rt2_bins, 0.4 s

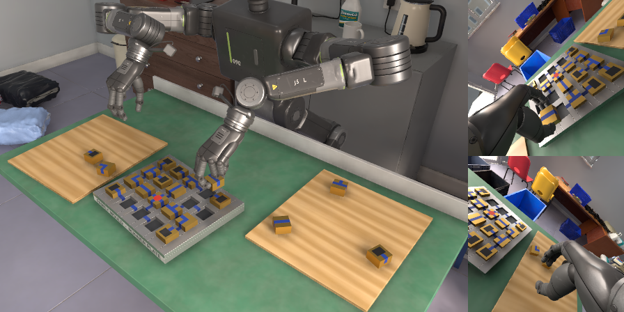R 523 -45 144, 1 0 -100, 100 9 1, 38, tips 15 20 124, 24 74 125, 6 73 125, -10 40 66, -22 39 59. L 514 272 78, 0 0 -100, -100 10 0, 30, tips 15 -24 124, 24 -69 125, 7 -70 125, -10 -43 56, -22 -42 51. Base. Camera 1071 874 704, -59 -57 -57, -69 72 0

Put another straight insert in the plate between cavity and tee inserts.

0 122 119 126 129 129 130 154 128 128 128 128 128 128 128 128 128 128 128 128 128 128 128 134 118 122 127 128 137 215 127 133 130 128 126 129 128 126 129 128 128 128 128 128 128 128 128 128
